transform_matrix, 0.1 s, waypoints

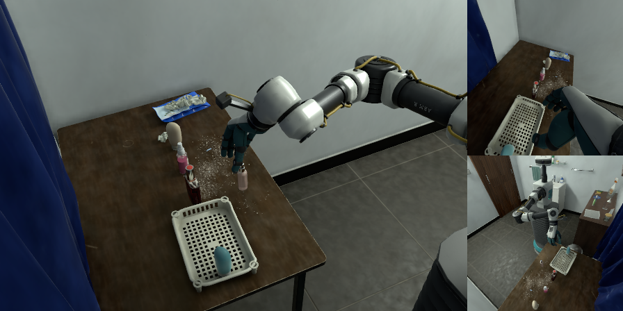R 439 -513 286, 39 17 -90, -10 -97 -22, 60, tips 15 9 124, 21 85 126, 4 84 125, -12 85 122, -28 87 109. Camera 685 189 989, -25 -69 -68, -92 38 -5
matrix: 0.915 -0.095 0.392 0.439 -0.172 -0.971 0.166 -0.513 0.365 -0.220 -0.905 0.286; gripper: 0.060; thumb: 0.015 0.009 0.124; index: 0.021 0.085 0.126; middle: 0.004 0.084 0.125; ring: -0.012 0.085 0.122; little: -0.028 0.087 0.109

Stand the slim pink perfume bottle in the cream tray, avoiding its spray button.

matrix: 0.834 -0.334 0.439 0.423 -0.379 -0.925 0.016 -0.547 0.401 -0.180 -0.898 0.227; little: -0.028 0.088 0.110
